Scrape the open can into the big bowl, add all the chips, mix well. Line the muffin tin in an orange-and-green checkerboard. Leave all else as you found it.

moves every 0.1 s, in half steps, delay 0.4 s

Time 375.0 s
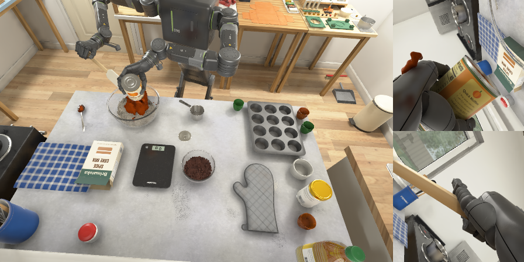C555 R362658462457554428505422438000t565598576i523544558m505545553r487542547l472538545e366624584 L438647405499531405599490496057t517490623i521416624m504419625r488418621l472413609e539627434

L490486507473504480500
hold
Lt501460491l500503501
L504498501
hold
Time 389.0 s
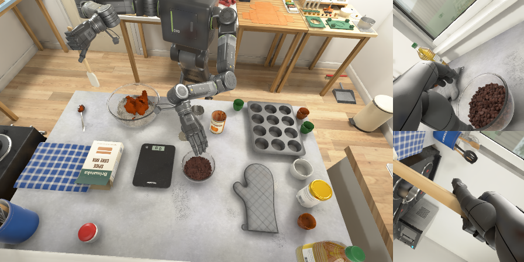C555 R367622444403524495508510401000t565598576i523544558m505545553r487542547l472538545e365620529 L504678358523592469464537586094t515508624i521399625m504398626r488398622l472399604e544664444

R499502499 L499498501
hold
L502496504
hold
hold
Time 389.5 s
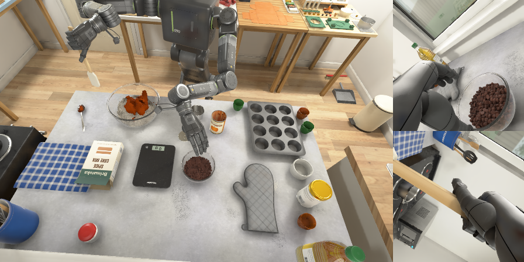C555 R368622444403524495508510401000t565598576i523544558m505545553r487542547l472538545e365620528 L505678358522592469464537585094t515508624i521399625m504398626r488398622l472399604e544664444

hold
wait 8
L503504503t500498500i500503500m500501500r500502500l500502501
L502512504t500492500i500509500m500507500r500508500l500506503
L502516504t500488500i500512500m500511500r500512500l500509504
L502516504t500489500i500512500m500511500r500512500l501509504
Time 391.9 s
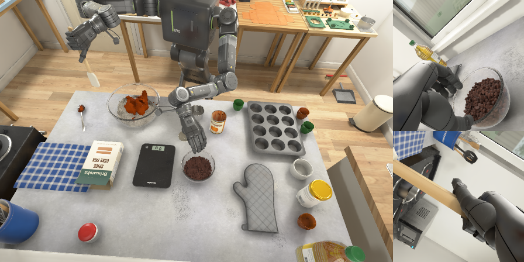C555 R367622444403524495508510401000t565598576i523544558m505545553r487542547l472538545e365620529 L505683359522592469464537585045t515483625i521424625m504424626r488423622l472421609e545666445

hold
hold
L504532501
L504564501
L503578503
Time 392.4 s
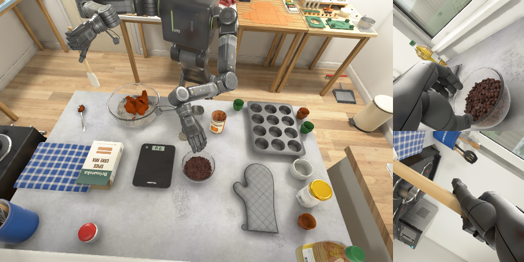C555 R367622444403524495508510401000t565598576i523544558m505545553r487542547l472538545e365620529 L505682359522592469464537585044t515483625i521424625m504423625r488423622l472421609e545666445

L501562501
L501552501
L501542501
L501524501
L501508501
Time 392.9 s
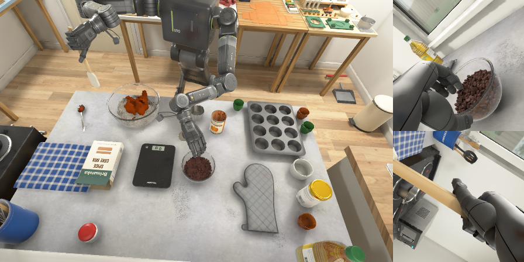C555 R367622444403524495508510401000t565598576i523544558m505545553r487542547l472538545e365620529 L505695359522593469464537585044t515483625i521424625m504423625r488423622l472421609e545671448

hold
hold
hold
hold
hold
hold
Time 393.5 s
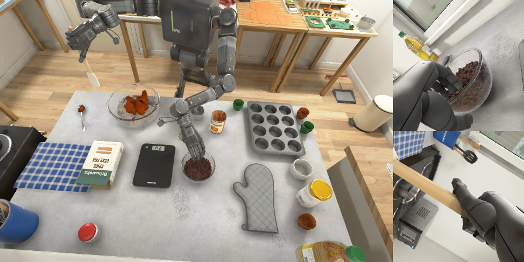C555 R367622444403524495508510401000t565598576i523544558m505545553r487542547l472538545e365620529 L505701359522592469464537585044t515483625i521424625m504424625r488423622l472421609e544673449

hold
Lt500497500i500502500m500503500r500503500l500502500
Lt500494500i500505500m500505500r500505500l500505500
Lm500505500r500505500
Lt500495500i500504500m500505500r500505500l500505500
Lt500495500i500504500m500505500r500505500l500505500
Lt500495500i500504500m500505500r500505500l500505500
Lt500495500i500504500m500505500r500505500l500505500
Lt500495500i500504500m500505500r500505500l500505500
Lt500495500i500504500m500505500r500505500l500506500
Lt500495500i500504500m500505500r500505500l500503500
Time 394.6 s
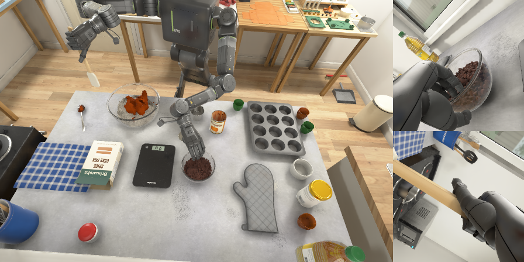C555 R367622444403524495508510401000t565598576i523544558m505545553r487542547l472538545e365620529 L505701359522592469464537585029t515475625i521431625m504432625r488431622l472429609e544673449

Lt499495500i500504500m500505500r500505500l500500499
Lt499500500i500505500m500505500r500505500l500499500
Li500505500m500506500r500505500
Li500505500m500506500r500505500
Li500505500m500506499r500505500
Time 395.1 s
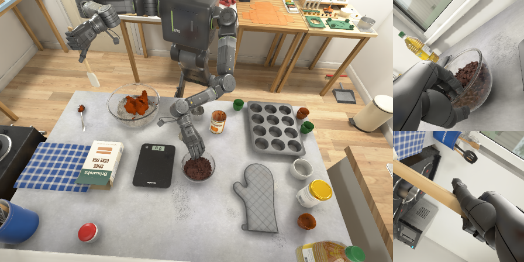C555 R367622443403524495508510401000t565598576i523544558m505545553r487542547l472538545e365620529 L505701359522593469464537586015t516468625i521437625m504439626r488439622l472434610e544673449

Li500505500r500501500
Li500505500m500502500
Lt501491498i500503499m500501500r500502499l500501500
Lt502477492i499509496m500505498r500504498l500502499
Lt504466484i499515492m500509495r501505498l500503499
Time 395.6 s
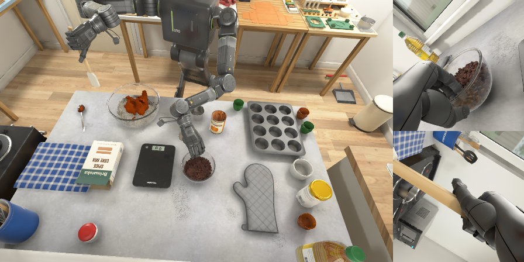C555 R367622444403524495508510401000t565598576i523544558m505545553r487542547l472538545e365620529 L505701359522592469464537585007t515469625i521445626m504448625r487445622l473433610e544673449

Lt504464482i499515492m501510494r501506497
Lt504466483
Lt504467484
hold
hold
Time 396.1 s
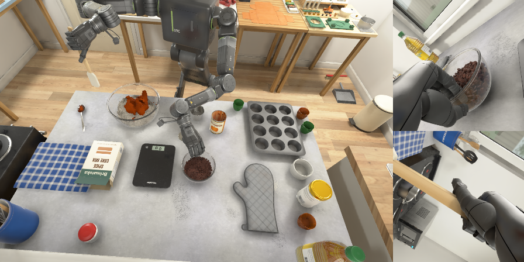C555 R367622444403524495508510401000t565598576i523544558m505545553r487542547l472538545e365620529 L505701359522593469464537586000t515464624i521450624m503450625r488445622l472434609e544673449

L504480501
L504460501
L502430504499500501500
L496412510499504501500t502468484i498517491l501502500e509474481
L477408528499520501500i498520490m499510494
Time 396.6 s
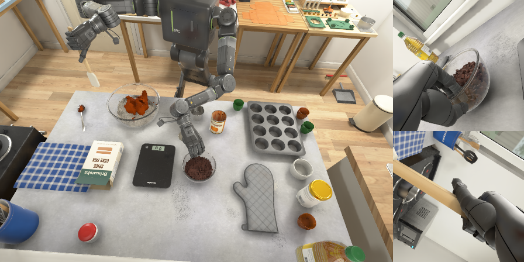C555 R367622444403524495508510401000t565598576i523544558m505545553r487542547l472538545e365620529 L505701359522593469464537586000t516463624i521450624m506450625r488445621l473434609e544673449

L458416548497538500500
L441440565499552499500
L438462571499556499500r500502499l499501500
L438470568497556500500
L438470568497558500500e536504506
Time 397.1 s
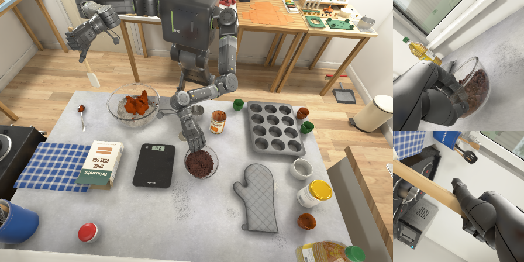C555 R368622443403524495508510401000t565598576i523544558m505545553r487542547l472538545e365620529 L503685361518593468471536589000t517462623i522447625m506450625r488447621l473436609e549669447

L438468568497558500500e534496502
L440470570497558500500t501469484r501504499l501502500
L437468570497558500500
L438468568497558500500
L437468567497558503500
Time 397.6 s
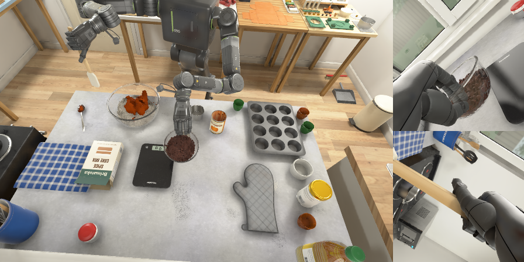C555 R367622443403524495508510401000t565598576i523544558m505545553r487542547l472538545e365620529 L486677378502593464515536592000t517462624i522447625m507450625r487446621l473436609e557671449

L437468567497560503500
L437468567497560503500
L438466568499558501500t500469484r500504498l502502499
L438466565500558503500
L441468563499554504500
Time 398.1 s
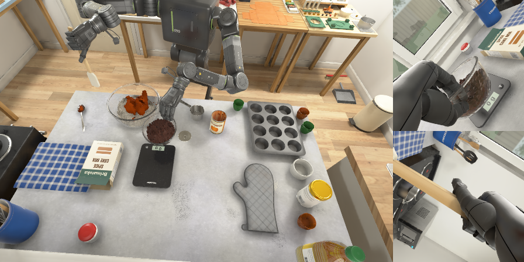C555 R367622444403524495508510401000t565598576i523544558m505545553r487542547l472538545e365620529 L470671395484593467557536574000t517462624i522447625m507450625r488447622l473436609e561669448

L462478541499536504500l501500500
L486486517
L501492501497502503500
Lt500468485i498518491r501507497l501501500
hold
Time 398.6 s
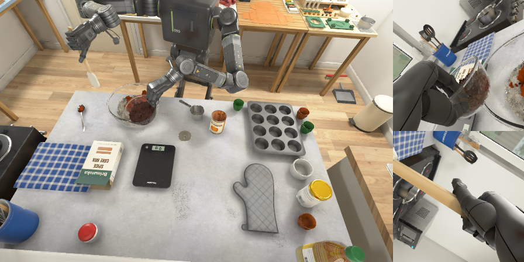C555 R367622443403524495508510401000t565598576i523544558m505545553r487542547l472538545e365620529 L454666411471593478585535539000t517463624i522448625m507450625r488447621l474436609e557665445

hold
Lt500468484i499519490r501505498l498500500
hold
hold
Ll501502500
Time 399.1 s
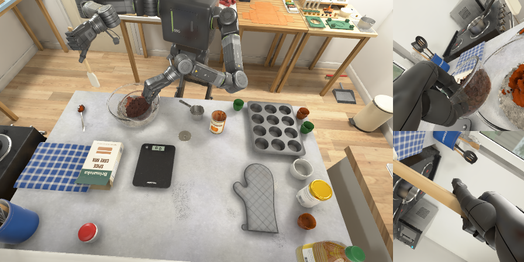C555 R368622443403524495508510401000t565598576i523544558m505545553r487542547l472538545e365620528 L454665412470593479586536537000t516463624i520448625m506451625r488446622l474435609e557665445

hold
hold
hold
hold
hold
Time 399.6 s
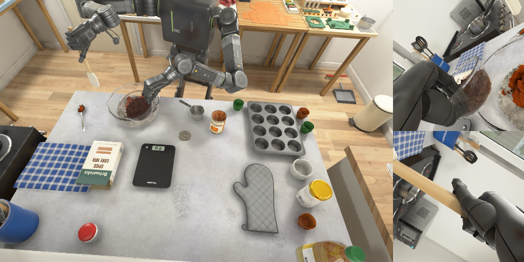C555 R367622444403524495508510401000t565598576i523544558m505545553r487542547l472538545e365620529 L453665412470593479586536537000t516463624i520448624m506451625r488446622l473435609e557665445

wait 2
Lm498510494l502502499
hold
Lm500508495l502501499
Lm503505497l498499500
hold
Lm502507496
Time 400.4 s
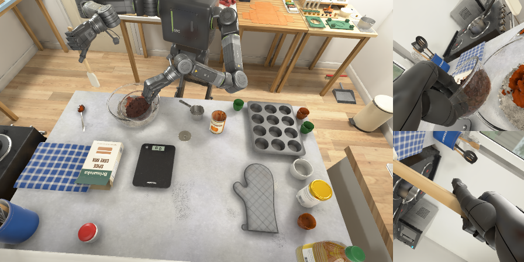C555 R367622444403524495508510401000t565598576i523544558m505545553r487542547l472538545e365620529 L453665412470593479586536537000t515463624i520448624m502451625r488447622l475437609e557665445

Lt500469485m501509495l500501500
hold
hold
hold
Ll501501500
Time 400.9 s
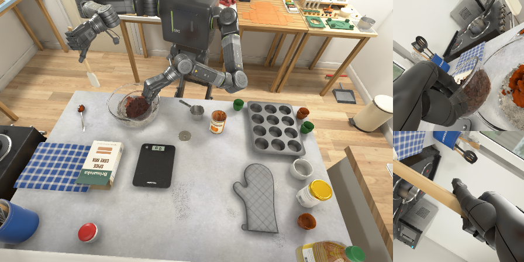C555 R367622444403524495508510401000t565598576i523544558m505545553r487542547l472538545e365620529 L453665412470593479586536537000t515463624i520448624m505450625r488446622l473435609e557665445

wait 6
Ll502501500
L503494503496502504500
L507494507488504513500e524512512
L510494512478504523500l498500500e540528524
L513494518473506529500
L512492517467506526500
L512492508461506510500l501501500
L507492501455502493500
L503492497451500482500
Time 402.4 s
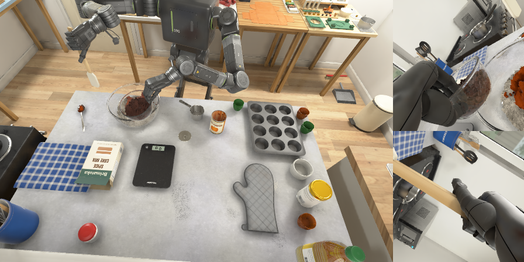C555 R367622443403524495508510401000t565598576i523544558m505545553r487542547l472538545e365620529 L454665413462588471583546531000t515463624i520448624m505450625r488446622l474435609e563669448

L500494500448500479500
L502494504447500477500
L502496510446500476500
L500496511447500477500
L499496510450500480500i499518491m499510494r500509496l501502499
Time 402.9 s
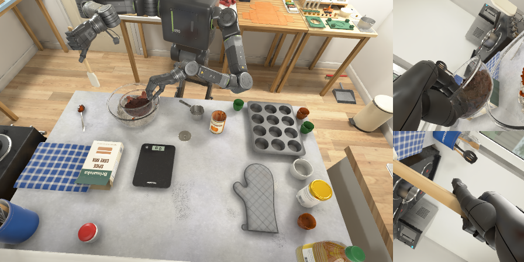C555 R367622443403524495508510401000t565598576i523544558m505545553r487542547l472538545e365620528 L455664413462574445585552511000t515463624i520448624m505450625r488445622l474434609e566671450

L498494511456500483500
L498492511460500484500i499515492m500510494r501512494
L498490511463500484500i498513494m503507496r502513494l501500500
L498490514463500484500
L496492516461500486500t504468485i499513493m502509495
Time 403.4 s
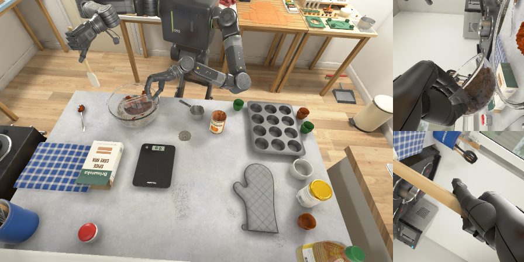C555 R367622444403524495508510401000t565598576i523544558m505545553r487542547l472538545e365620528 L455664413474551418594534492000t513464624i521450624m503449626r487441624l474435609e564672451

L496494519461500486500i500515492m501511494
L496496519463500484500
L495498520463500484500t505468485i499511495m501510494l501500500
L495498517461500486500i498508496m500511494r501515493
L493500519461500486500t506467485i497505498
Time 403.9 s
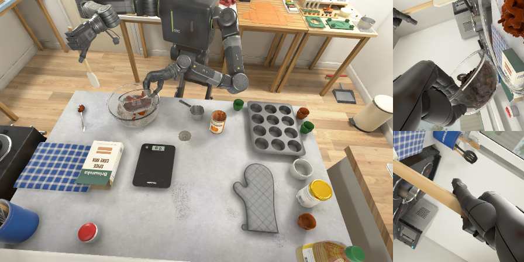C555 R367622443403524495508510401000t565598576i523544558m505545553r487542547l472538545e365620528 L454662415480526405598515484000t512464624i520452623m504448626r487440624l474434609e561673451

L493498519460500484500t507467484i496503498l498500500
L492498523458500483500i498507496m500510494r502515493e491498497
L491496527458500483500i499510495l499500500e489498498
L490494529458500483500e487500499
L488494530457500481500i498509496m501510495r502512494l500501500
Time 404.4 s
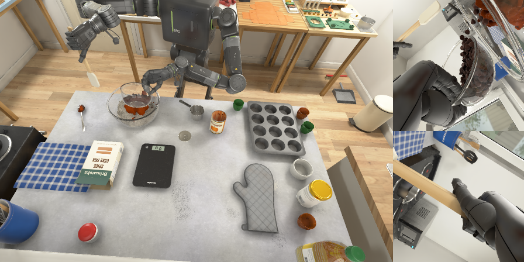C555 R367622444403524495508510401000t565598576i523544558m505545553r487542547l472538545e365620528 L452661420482498402598494482000t512464624i522453623m505449625r487441624l474435609e559675452

L488496530456500480500i497507497
L490500531454500482500i498508496r501509496l500501500
L490502529457500481500t507467485i499510495r500507497l500501500
L492502523466500487500
L496500516477500492500
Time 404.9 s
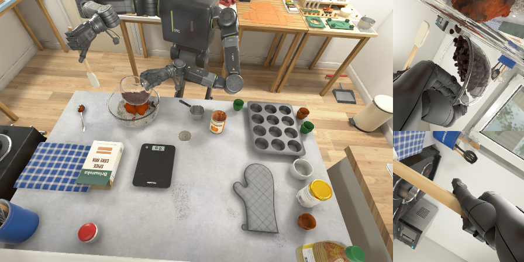C555 R367622444403524495508510401000t565598576i523544558m505545553r487542547l472538545e365620528 L449660426478466408595472488000t513464624i521452623m503448626r488444622l473435609e556675452

L500500508489500498500i501512494l500501500
L503498503496500499500
Li502514493m503510494r501505498l500501500
hold
hold
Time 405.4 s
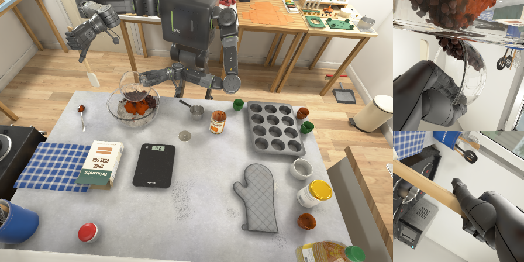C555 R367622444403524495508510401000t565598576i523544558m505545553r487542547l472538545e365620528 L446661432473445421590457498000t513463624i518451624m502448626r487446621l472436609e555676452

Lm500512493l500501500
hold
Lt507468484m499513492l500501500
Li501512494m498514492l501501500
Lm498513492
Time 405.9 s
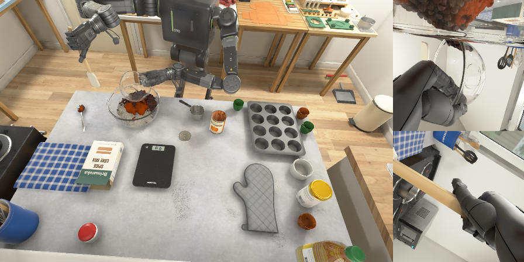C555 R367622444403524495508510401000t565598576i523544558m505545553r487542547l472538545e365620528 L446661432472444422590457499000t514463624i518451623m505450625r488446621l472437609e555675452

Lm500510495l500501500
hold
hold
Li500514493m503507496r500502499l500501500
hold
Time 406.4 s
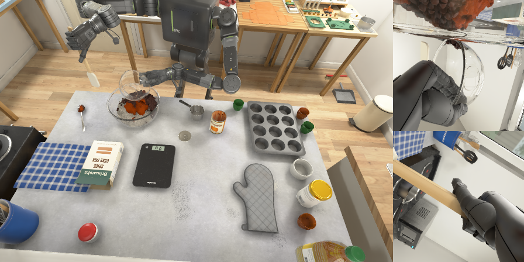C555 R367622444403524495508510401000t565598576i523544558m505545553r487542547l472538545e365620528 L446661432472444422590457499000t514464624i519451624m505450624r488448620l473439609e555675452

Li499513494m502508495
Li496509496m501512493l500501500
hold
Li497510495m502511494
Li499515493m503508496r500501500l501501500
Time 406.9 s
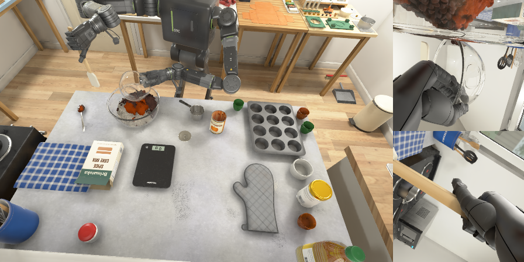C555 R367622444403524495508510401000t565598576i523544558m505545553r487542547l472538545e365620528 L446661432472444422590457499000t516464624i524451624m505449625r488446621l472440609e555675452

hold
Lt503469485m502510494
Li502518491m502512493r501502499l500501500
hold
hold
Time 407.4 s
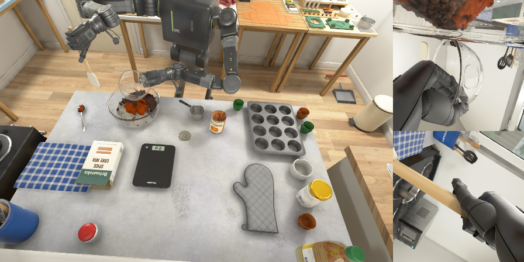C555 R367622444403524495508510401000t565598576i523544558m505545553r487542547l472538545e365620528 L446661432472444422590457499000t516462624i518449624m503449625r487448621l473441609e555675452

Lt501469485i499514493m501513492r500502499l500501500
Li498512494m500514492
Li499514493m501513492
Lt501470485i501517491m502511493r500501500l500501500
Li500516492m501513492
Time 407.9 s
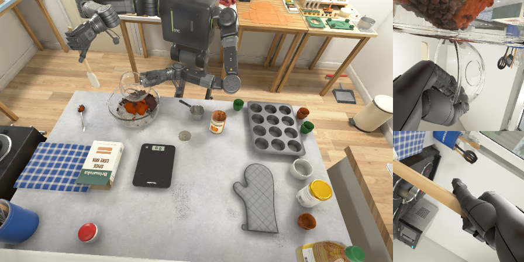C555 R367622444403524495508510401000t565598576i523544558m505545553r487542547l472538545e365620528 L446661432472444422590457499000t518463624i522450624m505449625r488447621l473443609e555675452

Li498514493
Lm503512493l500501500
hold
Li494506497m502513492r500503499
hold
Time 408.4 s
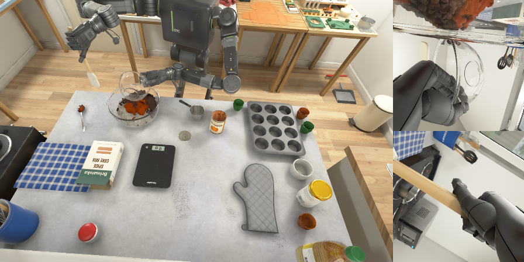C555 R367622444403524495508510401000t565598576i523544558m505545553r487542547l472538545e365620528 L446661432472444422590457499000t517462624i520449624m503449625r488448621l473444609e555675452

Lt498468484i495508496l500501500
Lt498470485i497515493m503513493
hold
hold
Li494508496l500501500
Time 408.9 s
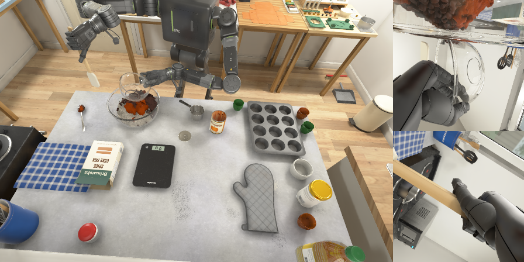C555 R367622444403524495508510401000t565598576i523544558m505545553r487542547l472538545e365620528 L446661432472444422590457499000t518462624i522448625m502449625r487448621l473445609e555675452

hold
hold
Lt498469485i497513494m504514492l501501500
Li497515493
hold
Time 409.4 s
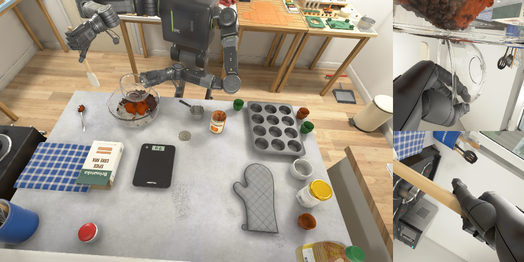C555 R367622444403524495508510401000t565598576i523544558m505545553r487542547l472538545e365620528 L446661432472444422590457499000t517464624i524450624m501448625r487448621l472446609e555675452

Li495512494m502515491r501503499l500501500
L497480503488500489500i494508496
L490456507474500472500i496510495
L483440512462500461500i500514493l500501500e482438455
L481438515459498459500e473430453
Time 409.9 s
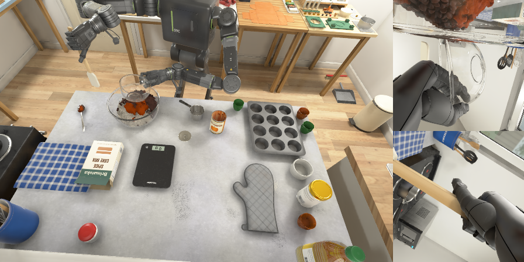C555 R367622444403524495508510401000t565598576i523544558m505545553r487542547l472538545e365620528 L446661432472444422590457499000t516464624i526453623m504449625r487446622l473447609e555675452

L479446516461494460500
L479454519461490460500t501469485r500503499l500501500
L477464522459488459500
L477476522461486460500
L475488523461484460500t501469485i502516492m502511493r500501500l500501500
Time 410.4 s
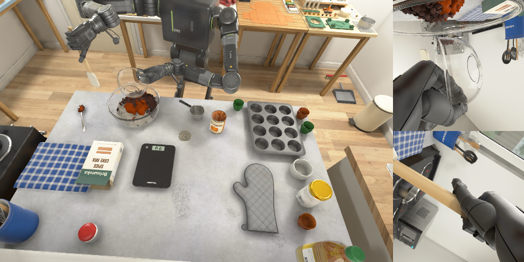C555 R367622443403524495508510401000t565598576i523544558m505545553r487542547l472538545e365620528 L442650435457436436576436513000t514463624i517450624m503450625r488450621l473449609e550663443

L475498523461480463500
L474506522459478464500
L472512521459476467500i498514493m502510494r500502499l500501500
L481510515468482475500
L492502509
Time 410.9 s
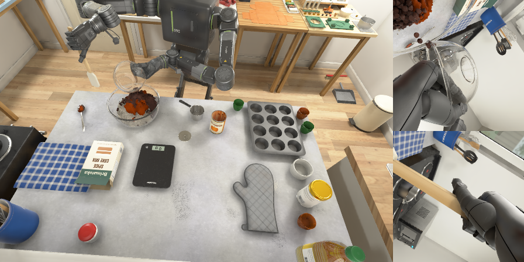C555 R367622444403524495508510401000t565598576i523544558m505545553r487542547l472538545e365620528 L435645441440436452547424544000t514463624i520449624m503451624r488452620l473450609e537654439

Lt497467484i494512494m503509495l501501500
L504496501500498500500
Le496494499
Lt497469484i499517491
hold
